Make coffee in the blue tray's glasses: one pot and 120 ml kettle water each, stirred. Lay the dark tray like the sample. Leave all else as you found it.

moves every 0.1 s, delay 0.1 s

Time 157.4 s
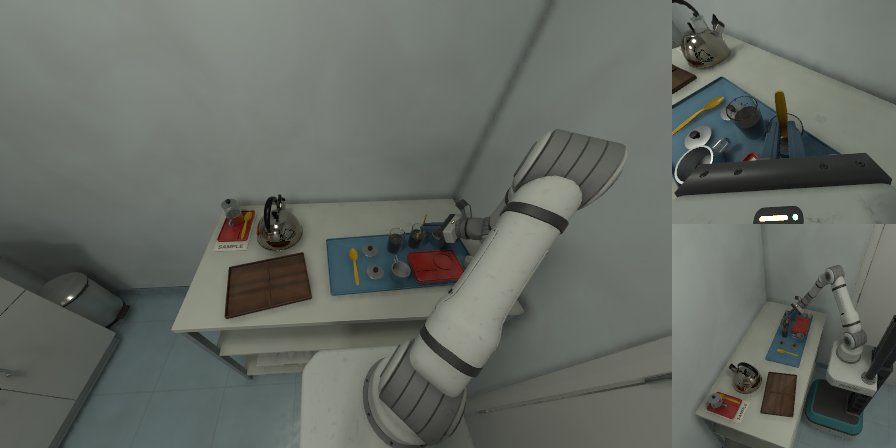C546 R581655397439556556568500573010e581545324

hold
hold
R500491500
R500480500
R500467499
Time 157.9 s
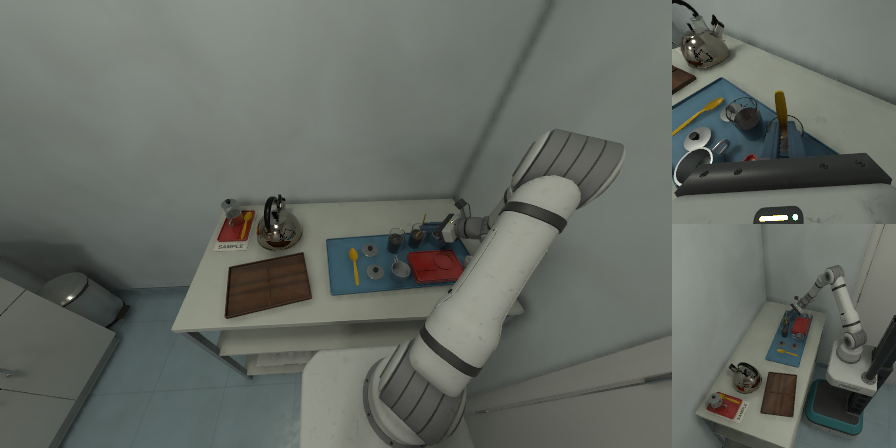C546 R581655398439556556568500573010e581545324

R500459499
R500454499
R500456499500500499500
R501468495499498494500
R501483491498496489500
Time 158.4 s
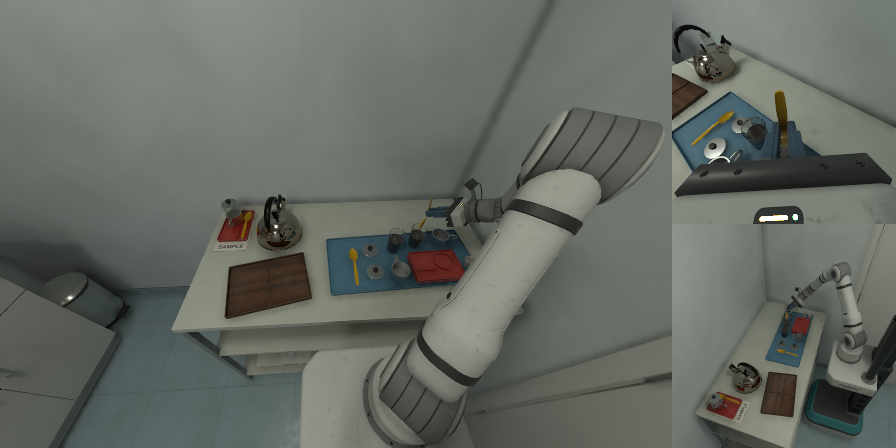C546 R581636397439556556568500573010e573534314

R502498489498495485500
R502508488497496484500
R503513488497496484500
R503514488497495485500
R503514488497495485500
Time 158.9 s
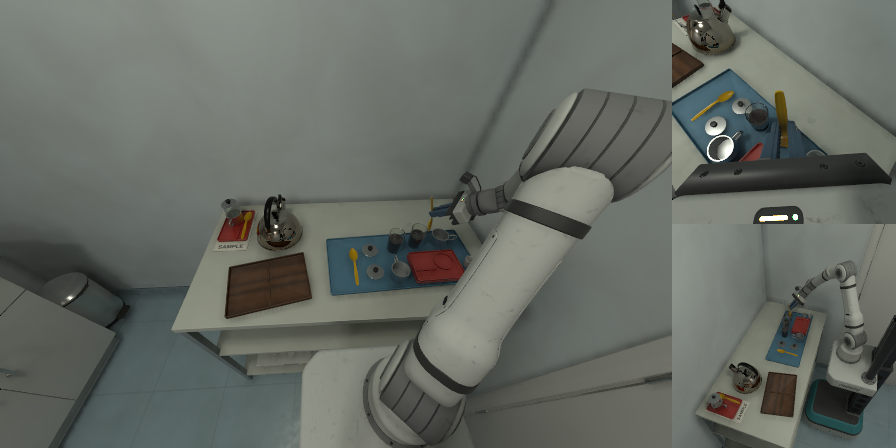C546 R582632392451572550561487578010e566528308

R503515488498496484500
R503514488498496484500
R503514488497495484500
R503514489496495485500
R503514488496495485500
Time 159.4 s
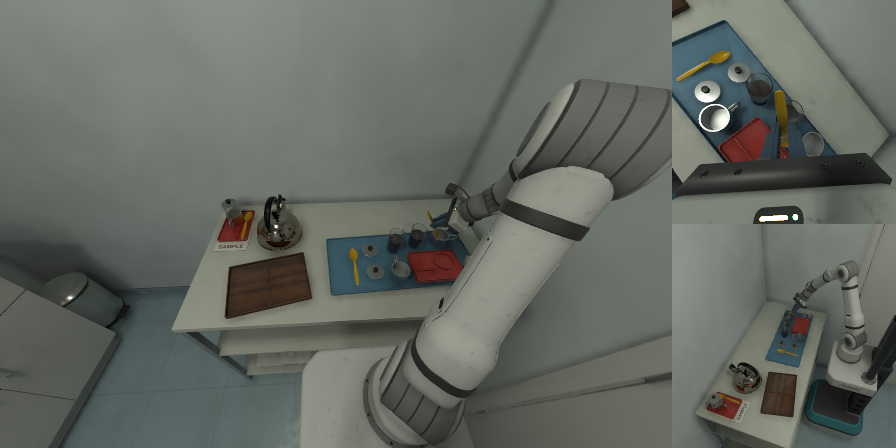C546 R583640386469585543549475584010e561525306

R503513487496495485500
R503514487496495485500
R503514488496495485500
R504513488495495485500
R504512487495495485500
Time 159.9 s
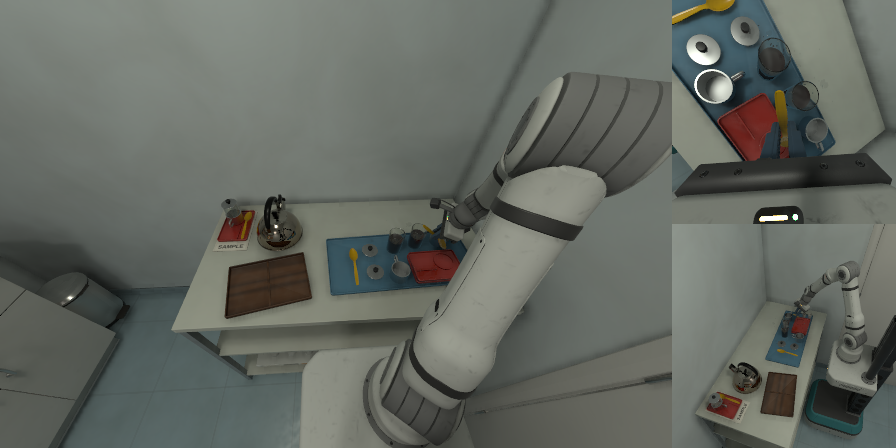C546 R585646380488593535535471589010e556524305

R504512487495495485500
R503513487494495486500
R503513488493495486500
R504513488493494486500
R504512487493494486500
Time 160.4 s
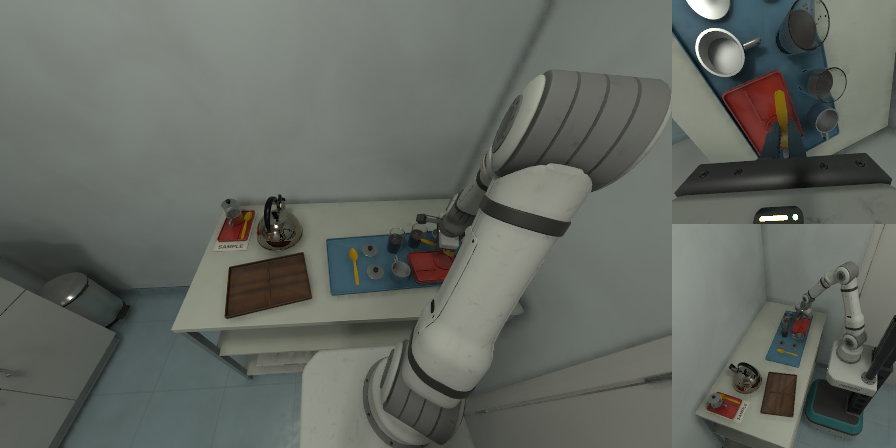C546 R587654373512596525517474595010e553524307

R504511487493494486500
R504511488493495486500
R504511488493495486500
R505511488493495486500
R505510488493494486500
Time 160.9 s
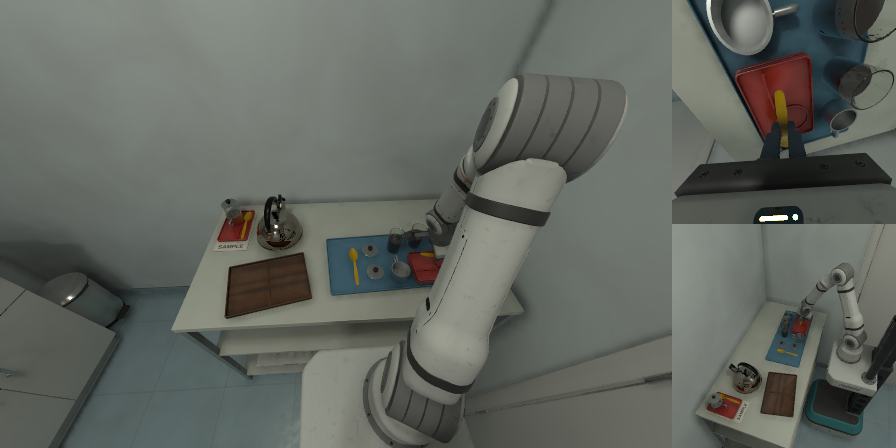C546 R588660367533593515502484599010e550526312

R504510489493494486500
R503510490493495487500
R503508491494495488500
R502506493496496491500
R502504495498498494500
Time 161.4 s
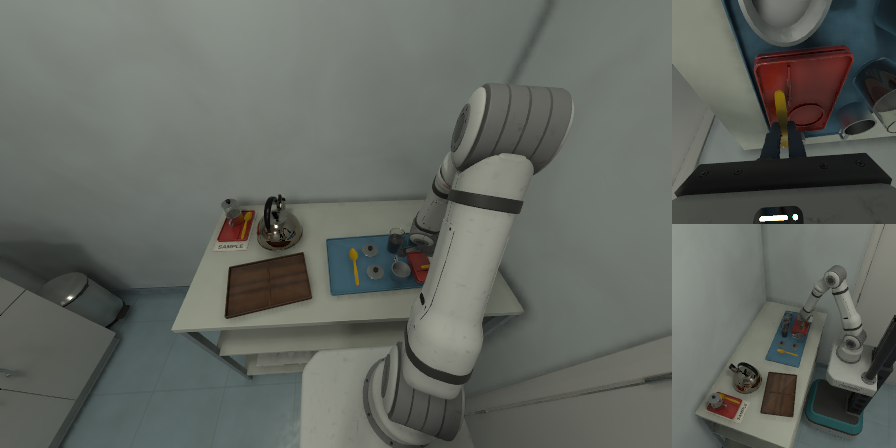C546 R590665361552585508490497599010e548530320

R501501498499499497500
hold
hold
R500500500
hold
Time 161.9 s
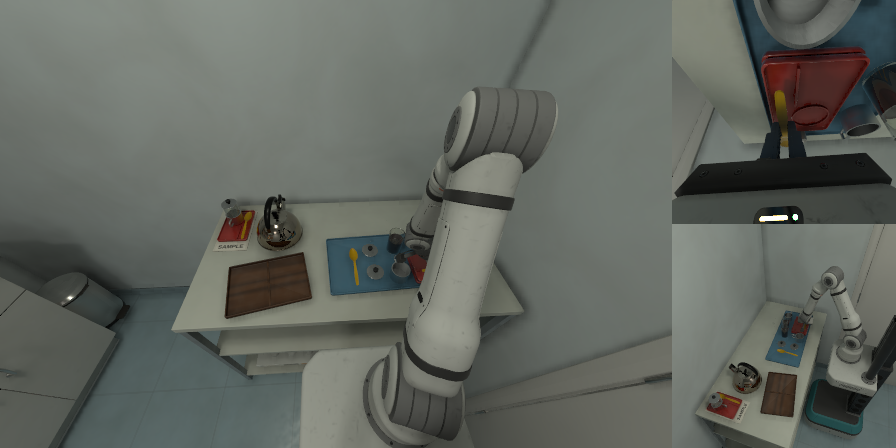C546 R590666360557582507487500599010e548531322

hold
hold
R500508499499500500500
R499516498
R499519499
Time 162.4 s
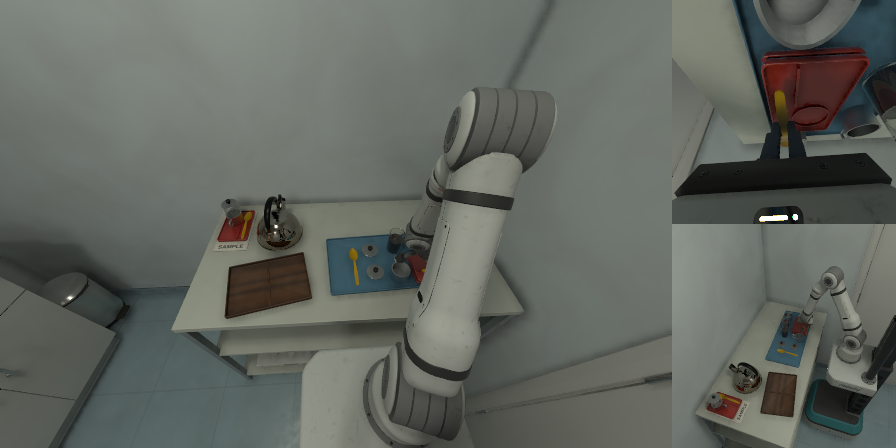C546 R590666360557582507487500599010e548532323

R499517500
R500513500
R500509500
R500504500
hold
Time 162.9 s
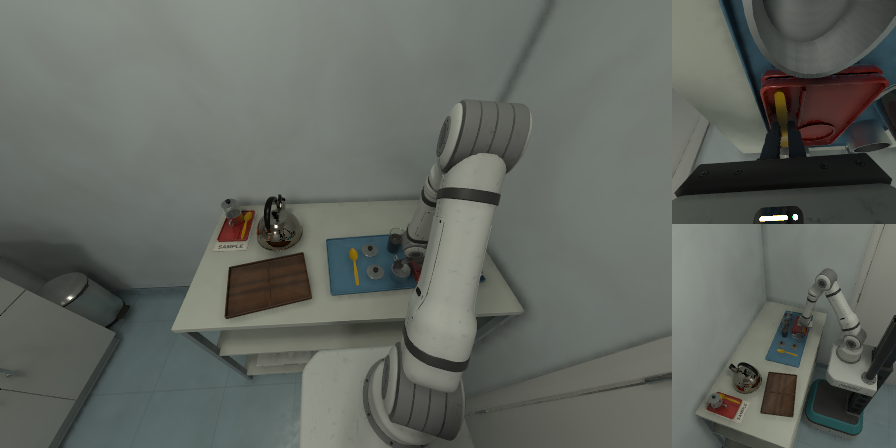C546 R590675359557582507487501599010e550537330

hold
R500500500500500500510
R500500500500500500504
hold
hold
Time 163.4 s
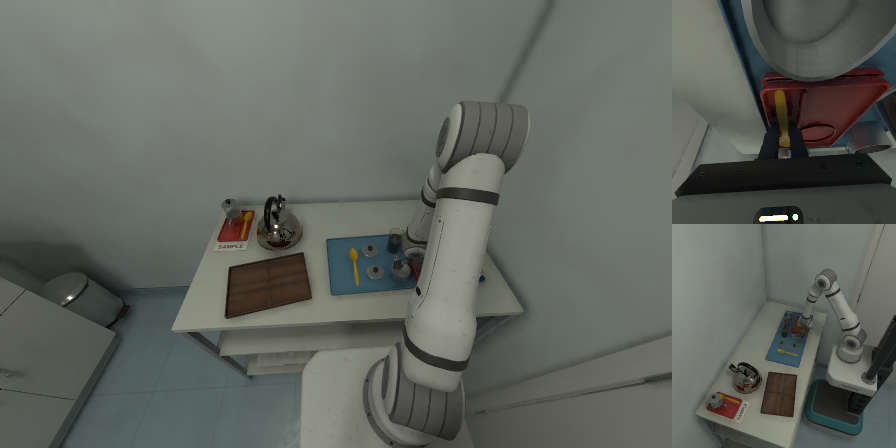C546 R590676360557582507487501599018e550537331

hold
hold
hold
R500492499
R500486500499500502500
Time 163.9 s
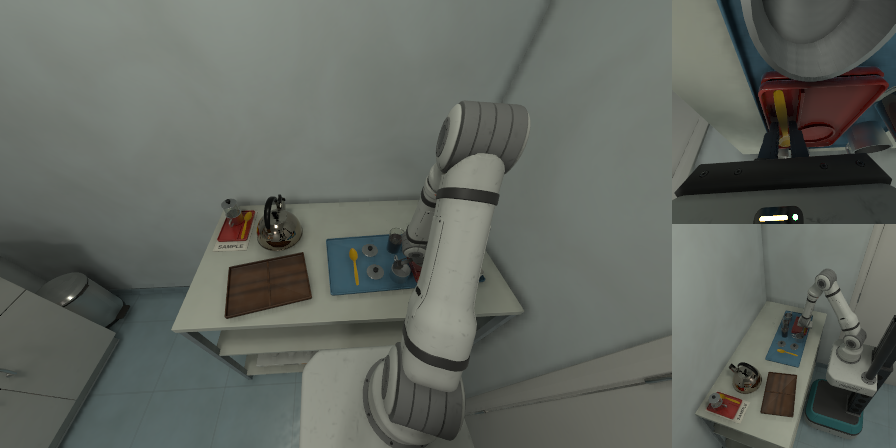C546 R590676360557582507487501599014e550537331

R500485501499501507500
R500489503498501512500
R499494505498501515500
R498498505498501517500
R498500506498501518500
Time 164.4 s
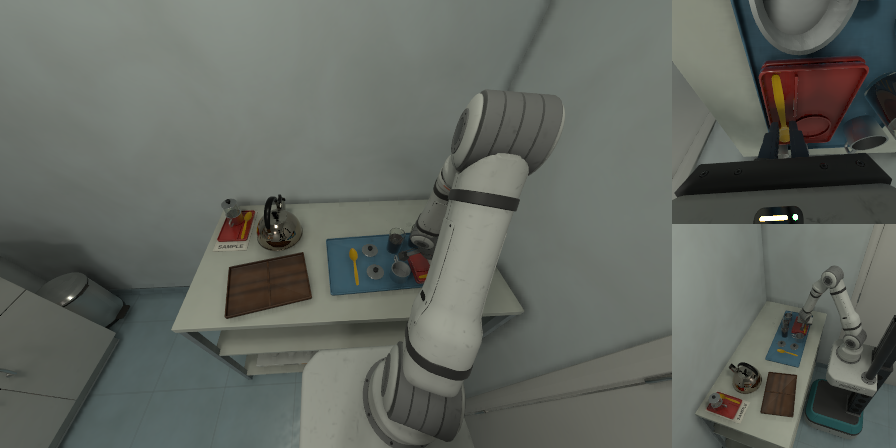C546 R590670361544590504489501599014e551532322

R498500506498501518500
R498500506499501518500
R497499506499501518500
R497499505499501516500
R497499505499501513500
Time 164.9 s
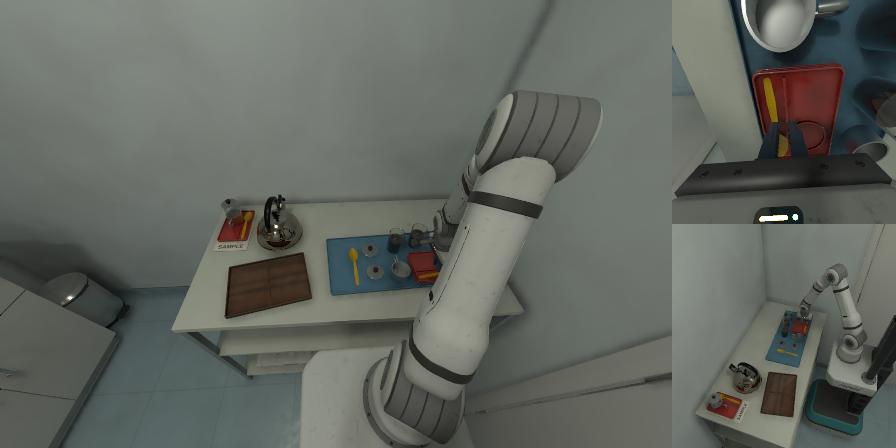C546 R589670364515599501491500600014e558531319

R498499503499500509500
R499499502500500506500
R499500501500500503500
hold
hold
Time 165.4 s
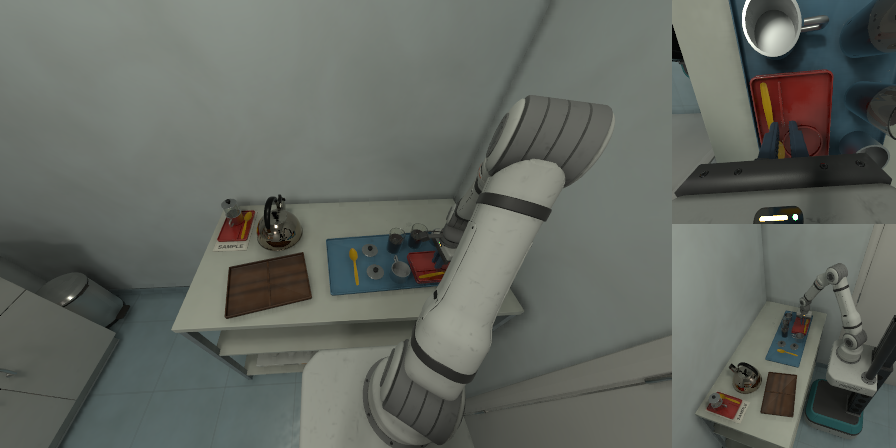C546 R588669365500600500492500600014e562533319

hold
hold
R500505498
R500511498500499500500
R500516498
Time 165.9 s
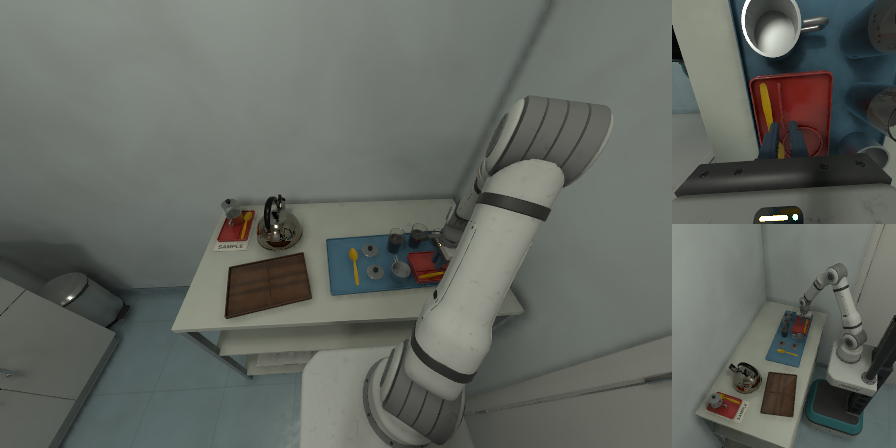C546 R588670365500600500491500600014e562533320

R500517499
R500514499
R500510500
R500507500500500500486
hold
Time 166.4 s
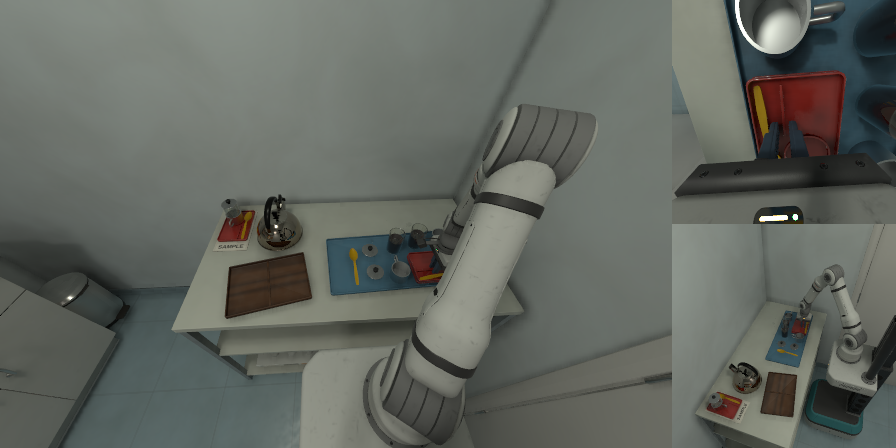C546 R588677365500600500491500600014e565537324

hold
hold
hold
hold
R500491500
